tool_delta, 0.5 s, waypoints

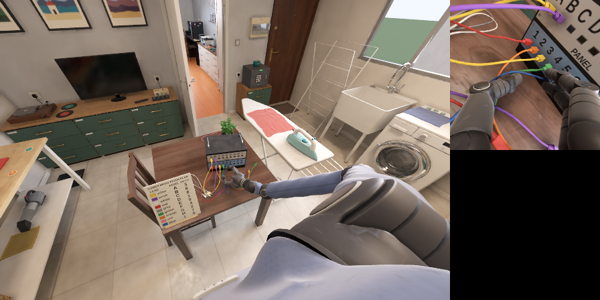R 0 942 720, -63 41 65, 47 -47 75, 42, tips 0 -17 176, 15 47 178, -15 47 178. Base. Camera 1737, 0 69 72, 100 0 0

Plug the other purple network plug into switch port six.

R500506507500500500502t500499500i500500500m500500499
